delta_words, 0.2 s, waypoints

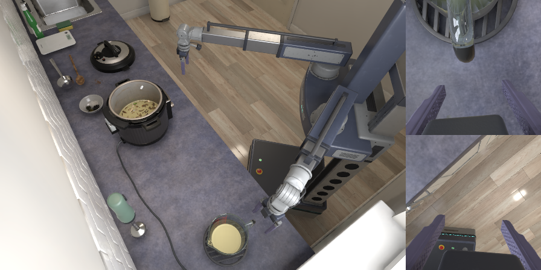R -90 1063 1179, 0 100 0, 20 0 98, 80. L 246 1058 289, -19 98 -9, -43 0 90, 80. Camera 1118, 1 83 55, 100 -1 0

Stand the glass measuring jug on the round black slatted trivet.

R right 0 L right 8 away 4 tipaway 0
